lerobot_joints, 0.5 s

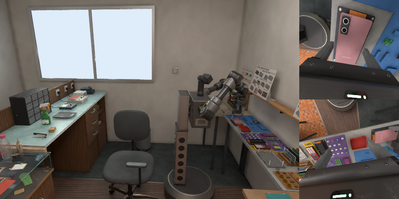R joints 147 -8 -131 99 -31 48 -158, 457 11 1080, 0 0 -100, 0 100 0, 110. L joints 112 29 -121 102 -67 15 70, 532 245 898, 0 0 -100, 100 -2 0, 88. Torso joints 664. Base. Camera -335 -1874 1754, -6 96 -29, 100 6 0
{"right_j1.pos": 146.7, "right_j2.pos": -7.8, "right_j3.pos": -130.9, "right_j4.pos": 98.9, "right_j5.pos": -30.9, "right_j6.pos": 48.5, "right_j7.pos": -157.8, "right_grip.pos": 100, "left_j1.pos": 112.0, "left_j2.pos": 29.3, "left_j3.pos": -121.2, "left_j4.pos": 102.4, "left_j5.pos": -66.6, "left_j6.pos": 14.6, "left_j7.pos": 69.8, "left_grip.pos": 80, "t1.pos": 663.6, "forward.pos": 0.0, "left.pos": 0.0, "turn_left.pos": 0.0}

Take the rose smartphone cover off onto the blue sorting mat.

{"right_j1.pos": 146.6, "right_j2.pos": -7.9, "right_j3.pos": -130.9, "right_j4.pos": 98.8, "right_j5.pos": -30.9, "right_j6.pos": 48.5, "right_j7.pos": -157.8, "right_grip.pos": 100, "left_j1.pos": 111.1, "left_j2.pos": 29.4, "left_j3.pos": -121.3, "left_j4.pos": 102.3, "left_j5.pos": -66.1, "left_j6.pos": 13.5, "left_j7.pos": 69.8, "left_grip.pos": 80, "t1.pos": 663.7, "forward.pos": 0.0, "left.pos": 0.0, "turn_left.pos": 0.0}
